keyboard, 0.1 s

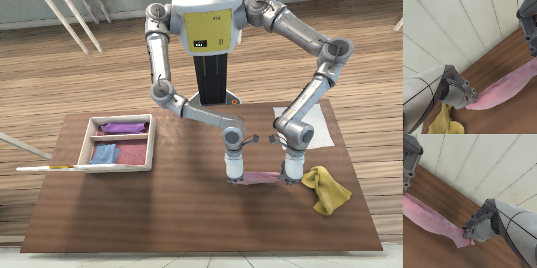R 76 864 216, 1 100 1, -3 1 -100, 0, tips 17 43 136, 26 55 136, 6 55 136, -11 52 131. L 271 866 210, 0 100 1, 3 -1 100, 0, tips 18 -47 134, 27 -51 135, 6 -54 136, -11 -52 132. Base. Camera 999, -8 89 44, 100 9 0

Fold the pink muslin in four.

R> a8 r9 w1 L> a8 r9 w2
